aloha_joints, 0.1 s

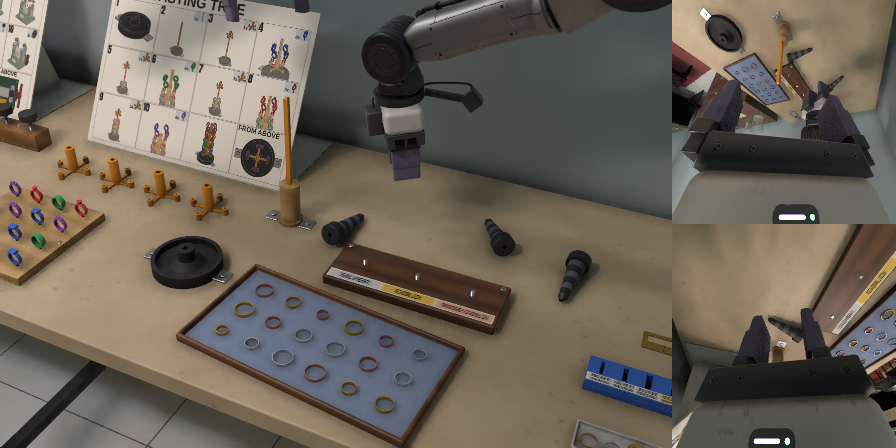R joints 28 43 -95 105 25 -70 -31, 239 -212 131, 3 -12 -99, -92 -40 2, 40. L joints 23 20 -62 118 46 -102 117, 279 14 319, -20 -18 -96, 67 -74 0, 94. Torso joints 726. Base. Camera -669 -430 670, 77 27 -57, 34 -94 0
[0.402, 0.356, -1.088, 2.063, 0.805, -1.778, 2.043, 1.00, 0.489, 0.747, -1.661, 1.841, 0.429, -1.224, -0.542, 0.43, 0.726, 0.000, 0.000, 0.000]

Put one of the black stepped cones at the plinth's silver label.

[0.402, 0.357, -1.088, 2.064, 0.806, -1.778, 2.043, 1.00, 0.545, 0.669, -1.758, 1.719, 0.520, -1.052, -0.880, 0.43, 0.726, 0.000, 0.000, 0.000]
